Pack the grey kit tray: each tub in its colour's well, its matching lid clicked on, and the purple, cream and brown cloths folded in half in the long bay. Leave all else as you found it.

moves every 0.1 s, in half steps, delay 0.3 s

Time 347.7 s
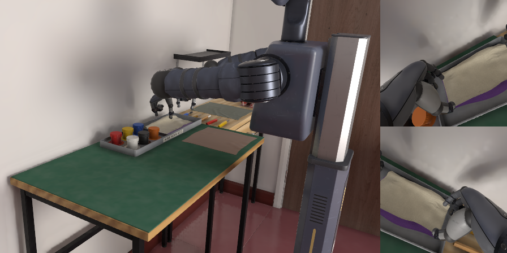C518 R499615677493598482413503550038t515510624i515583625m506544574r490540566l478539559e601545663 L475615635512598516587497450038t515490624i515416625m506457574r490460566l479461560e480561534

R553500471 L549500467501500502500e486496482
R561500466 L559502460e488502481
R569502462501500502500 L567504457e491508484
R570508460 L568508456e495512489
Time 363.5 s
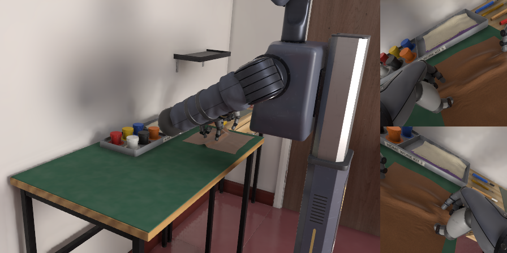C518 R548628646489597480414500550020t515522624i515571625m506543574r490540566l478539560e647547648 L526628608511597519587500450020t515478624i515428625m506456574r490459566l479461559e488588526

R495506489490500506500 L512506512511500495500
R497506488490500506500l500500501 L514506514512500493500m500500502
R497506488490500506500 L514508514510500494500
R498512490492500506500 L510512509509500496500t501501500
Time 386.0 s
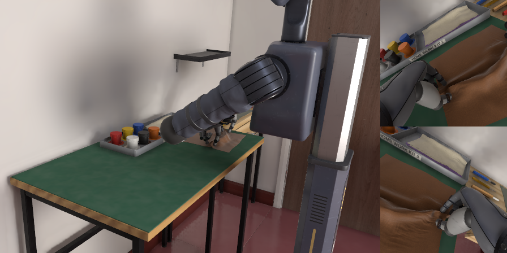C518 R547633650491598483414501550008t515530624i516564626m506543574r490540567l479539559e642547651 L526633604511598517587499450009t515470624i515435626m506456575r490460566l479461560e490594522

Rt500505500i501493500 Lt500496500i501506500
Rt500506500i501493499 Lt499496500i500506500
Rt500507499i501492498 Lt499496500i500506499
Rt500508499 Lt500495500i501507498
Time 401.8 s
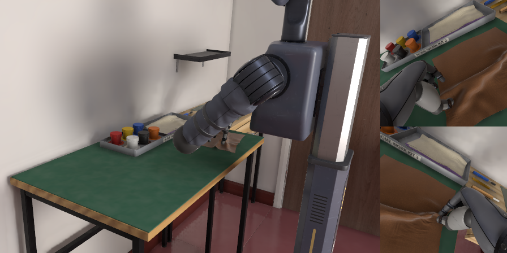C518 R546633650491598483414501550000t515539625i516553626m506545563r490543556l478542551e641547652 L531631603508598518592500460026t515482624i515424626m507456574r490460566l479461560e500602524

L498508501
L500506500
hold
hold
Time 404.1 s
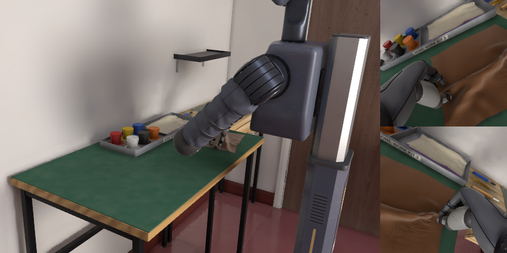C518 R546633650491598483414501550000t515539625i516553626m506545563r490543556l478542551e641547652 L531633603508598518592499461009t515469625i515433625m507456574r490460566l479461560e501603523

Lt502481492i503517493m500500497r500500497
Lm500500497r500500497l501499498
Lt502481491m500500497r500500497l500500498
Lt503480491i504519492m500500497r500500497l500500498
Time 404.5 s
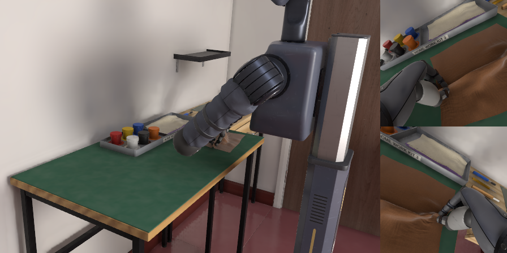C518 R546633650491598482414501550000t515539625i516553626m506545563r490543556l478542551e641547652 L530634603508598518592500461000t516457621i517444622m507456571r490460563l479461557e501603523

Lt503479490i504520491m500500497l500500498
Lm500500497r500499498l500499498
Lm500500497r500499498l500499498
Lm500499498l500499498
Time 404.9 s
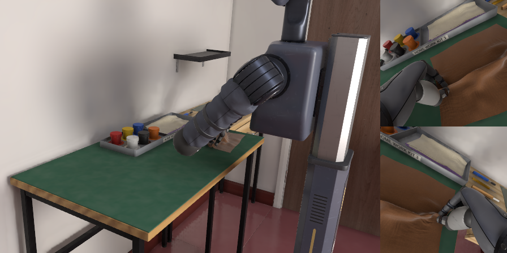C518 R546633650491598483414501550000t515539625i516553626m506545563r490543556l478542551e641547652 L530634603508598518592500461000t516457622i518443623m507456567r490460560l479460555e501603523

Lt503478490m500499498r499499499
Li504520491l500499499
Lr499499499
Lt503478489i504521490r500498499
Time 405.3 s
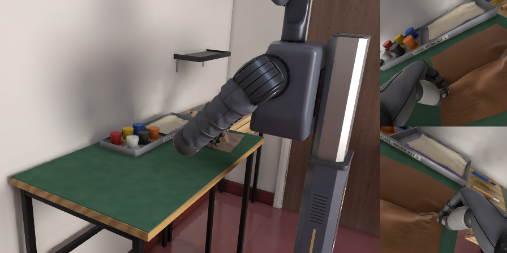C518 R546633650491598483414501550000t515539625i516553626m506545563r490543556l478542551e641547652 L531634603508598518592500461000t515457623i516443623m507455563r490459557l478459551e501603523

hold
hold
hold
hold
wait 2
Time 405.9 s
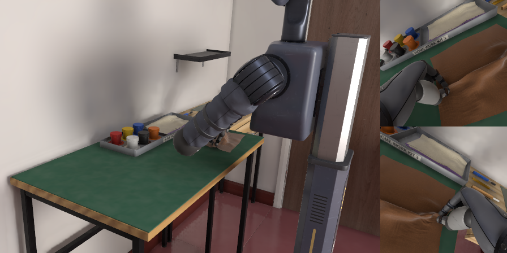C518 R546633650491598483414501550000t515539625i516553626m506545563r490543556l478542551e641547652 L530634603508598518592500461000t516457623i517443624m507455563r490457556l478458551e501603523

hold
Lt502477489
hold
hold
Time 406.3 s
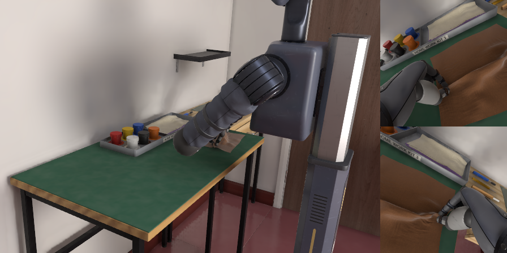C518 R546633650491598483414501550000t515539625i516553626m506545563r490543556l478542551e641547652 L530634603508598518592500461000t516457623i517443623m507455563r490457556l478458551e501603523

hold
hold
hold
hold
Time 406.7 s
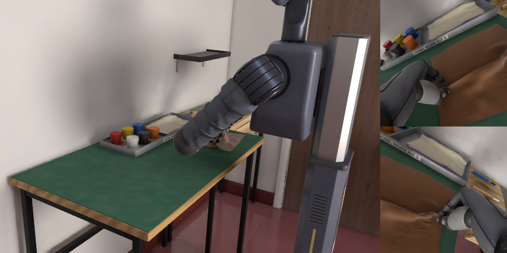C518 R546633650491598483414501550000t515539625i516553626m506545563r490543556l478542551e641547652 L530634603508598518592500461000t516457623i517443624m507455563r490457556l478458551e501603523

hold
hold
hold
hold
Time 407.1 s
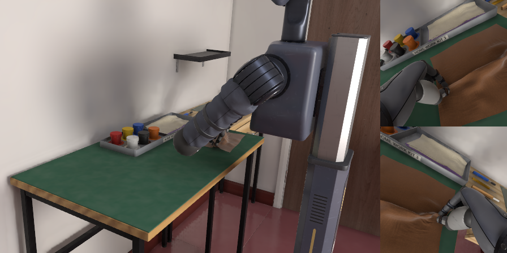C518 R546633650491598483414501550000t515539625i516553626m506545563r490543556l478542551e641547652 L531634603508598518592500461000t516457623i517443624m507455563r490457556l478458551e501603523

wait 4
R500498500 L500496500
R500494500 L500494500
R500490500 L498488501
R500488500 L497486499
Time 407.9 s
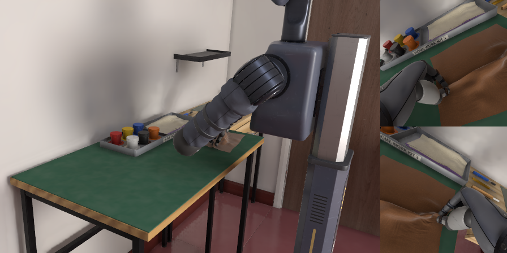C518 R546633650491598483414501550000t515539625i516553626m506545563r490543556l478542551e641547652 L530634603508598518592500461000t516457623i517443623m507455563r490457556l478458551e501603523

R500484500 L496482500500502500500
R500482500500498500500 L494480500e487486505
R498480501 L490478502500502500500e481480506
R499480503500498500500 L488480503500504500500e478480505
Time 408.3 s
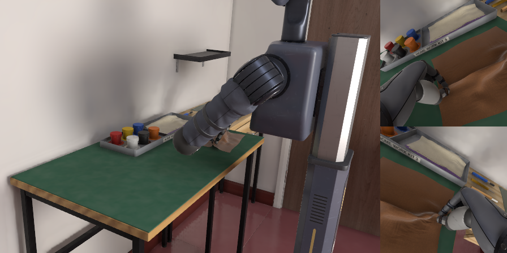C518 R546631650491598483414501550000t515539625i516553626m506545563r490543556l478542551e642547651 L530631603508598518592500461000t516457623i517443623m507455563r490457556l478458551e501603523

R499482503500498500500 L486482504500504500500e476478506
R498482501501498502500 L488482503500504500500e476476506
R498482501501498502500 L490484502500504500500e480476504
R498486501500498500500 L490486502500504500500e482478503
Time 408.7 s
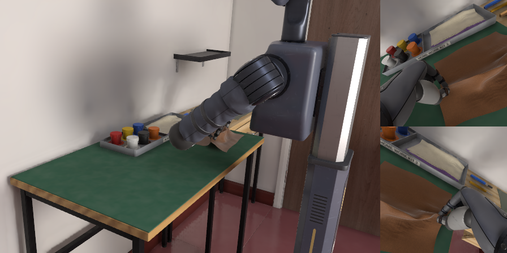C518 R546627651491598482413501549000t515539625i516553626m506545563r490543556l478542551e644546650 L528627604508598518591500458000t516457623i517443623m507455563r490457556l478458551e497599524

R498490501500498500500 L492490501e482480503
R500494500 L496494502500502500500e486482504
R501496502 L498496501e493488503
hold
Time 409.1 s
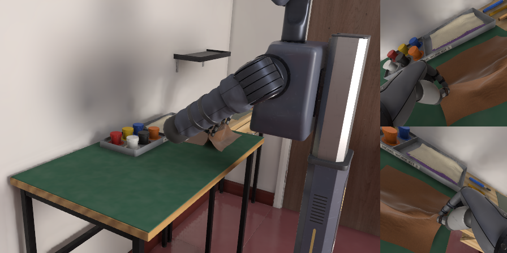C518 R545624651491598482412500548000t515539625i516553626m506545563r490543556l478542551e646546649 L526624605509598518590500456000t516457623i517443623m507455563r490457556l478458551e493594525

hold
hold
hold
hold
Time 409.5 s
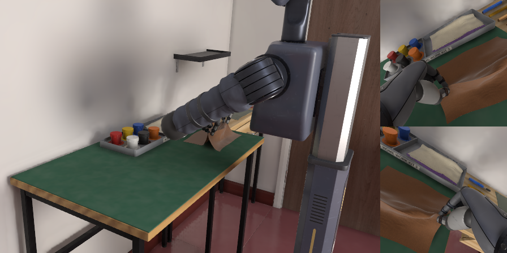C518 R545623651491598482412500548000t515539625i516553626m506545563r490543556l478542551e646546649 L525623605509598518589500455000t516457623i517443623m507455563r490457556l478458551e491591526

hold
hold
hold
hold
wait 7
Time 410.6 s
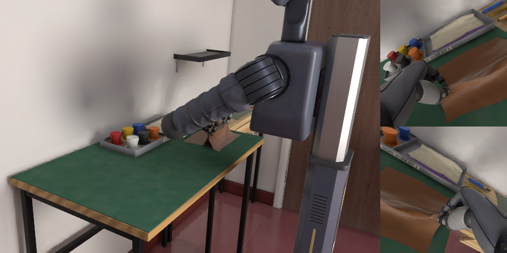C518 R545623651491598482412500548000t514539625i516552626m506545563r490543556l478542551e646546649 L525623605509598518589500455000t516457623i517443623m507455563r490457556l478458551e491591526

hold
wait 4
R498494501 L496494502
R496488502501500502500 L494490502501502502500
R495482504 L490484502e487484501
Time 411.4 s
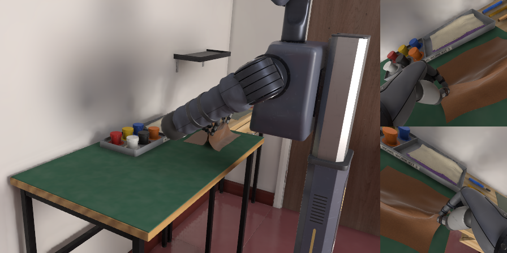C518 R545623651491598482412500548000t514539625i516552626m506545563r490543556l478542551e646546649 L525623605509598518589500455000t516457623i517443623m507455563r490457556l478458551e491591526

R493478505501502502500 L486478504501504502500e480472504
R490474506502502504500 L483472507502504504500e476464506
R486468508502502504500 L480468509502504504500e476462506
R485462511502502504500 L476462510503504503500e474456505
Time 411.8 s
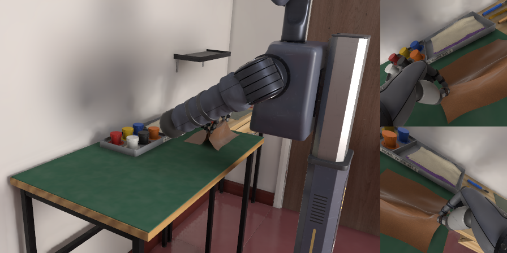C518 R544620652490598483412499548000t514539625i516552626m506545563r490543556l478542551e647546648 L524620605508598518589501454000t516457623i517443623m507455563r490457556l478458551e489590526

R483458511504502505500 L474456511503504503500e472446505
R479456513504502505500 L472454512502504504500e473438507
R478456514502502504500 L473456513502504504500e474436506
R478458514502500504500 L471458514502502504500e478436505
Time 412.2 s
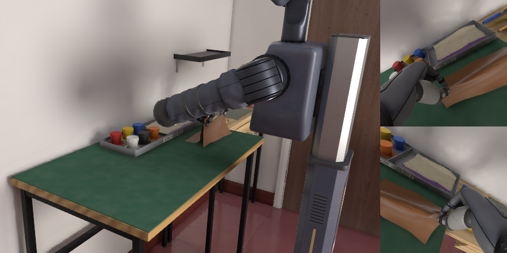C518 R541613654487598485413496549000t514539625i516552626m506545563r490543556l478542551e647546648 L519613607506598520587504451000t516457623i517443623m507455563r490457556l478458551e484581527

R476458515502500506500 L471456514502500504500e483438505
R476460515 L471456514502500506500e485452500
R476460515502500504500 L471456514504500505500e491468499
R471460514503500503500 L469456515e493472499
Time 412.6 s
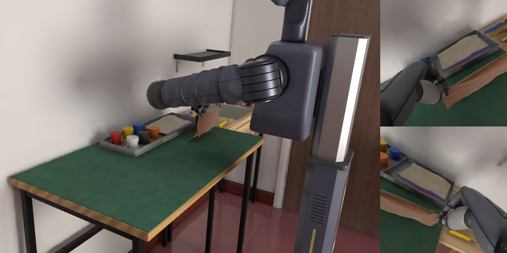C518 R536603657483598487414492550000t514539625i516552626m506545563r490543556l478542551e646546649 L513603611504598521586507450000t516457623i517443623m507455563r490457556l478458551e479568529

R470464517503500503500 L468458516501500502500
R467466518 L466464517501500502500
R467470518 L463466520
R463476520 L461470521501500502500
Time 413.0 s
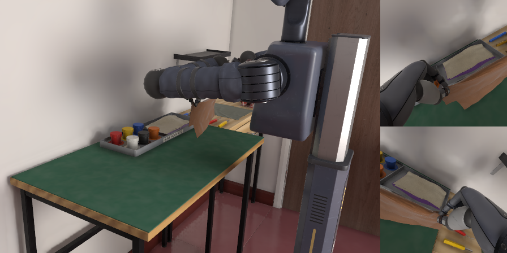C518 R529594661480597488414488550000t514539625i516552626m506545563r490543556l478542551e641546652 L505593614501598522586511450000t516457623i517443623m507455563r490457556l478458551e476557529

R461480521 L459472521
R460484523 L455480523
R458488524 L456486525
R462496523 L460494523e497488499
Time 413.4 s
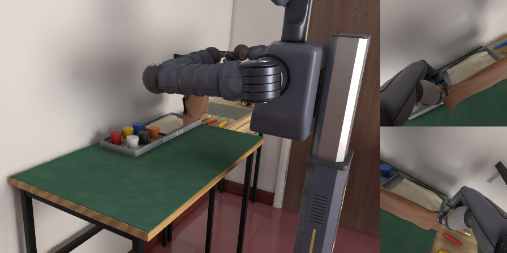C518 R523589665480597488414488549000t514539625i516552626m506545563r490543556l478542551e635545655 L498587618500597523586512450000t516457623i517443624m507455563r490457556l478458551e475555528

R467502518e467490509 L464500522
R472502516e474486506 L468502518
R478500514 L477502512
R484502509 L483504507
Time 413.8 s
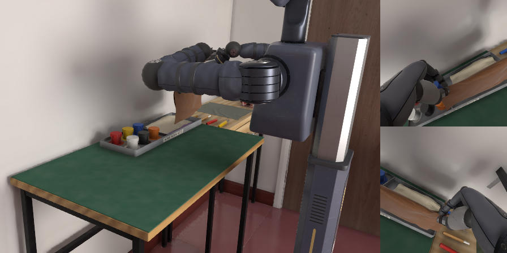C518 R513587670480597488414489549000t514539625i516552626m506545563r490543556l478542551e624543659 L488584624500597522586512450000t516457623i517443624m507455563r490457556l478458551e475551528

R490500506 L488500507
R494502502 L493500505
R498500501
hold
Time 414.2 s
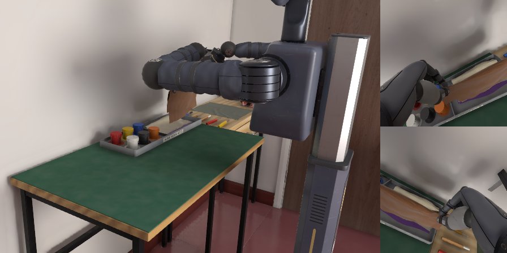C518 R509588673480597488414488549000t514539625i516552626m506545563r490543556l478542551e621542660 L484585626500597523586512450000t516457623i517443623m507455563r490457556l478458551e475551528

hold
L499500498
hold
hold
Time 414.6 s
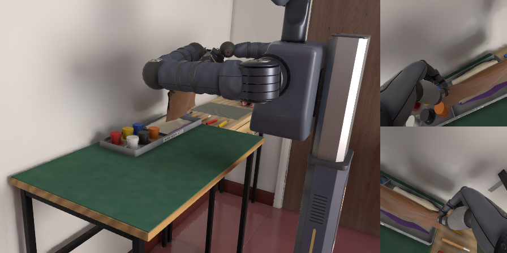C518 R509588673480597489414488549000t514539625i516552626m506545563r490543556l478542551e620542661 L483585627500597523586512450000t516457623i517443623m507455563r490457556l478458551e475551529

hold
hold
hold
hold
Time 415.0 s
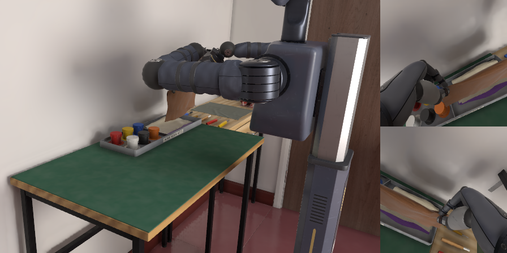C518 R509588673480597489414488549000t514539625i516552626m506545563r490543556l478542551e620542661 L483585627500597523586512450000t515457623i517444623m507455563r490457556l478458551e475552528

hold
hold
hold
hold
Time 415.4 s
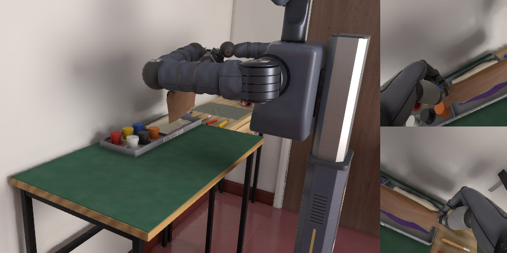C518 R509588673480597489414488550000t514539625i516552626m506545563r490543556l478542551e620542661 L483585627500597523586512450000t516457623i517444623m507455563r490457556l478458551e475552528

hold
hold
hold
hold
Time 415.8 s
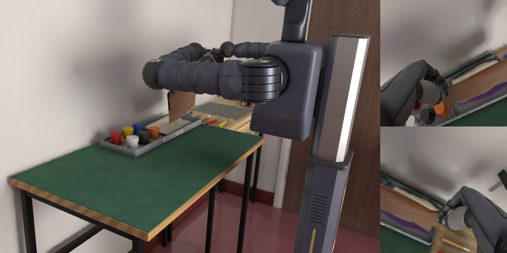C518 R509588673480597489414488550000t514539625i516552626m506545563r490543556l478542551e620542661 L483585627500597523586512450000t516457623i517444623m507455563r490457556l478458551e475552528

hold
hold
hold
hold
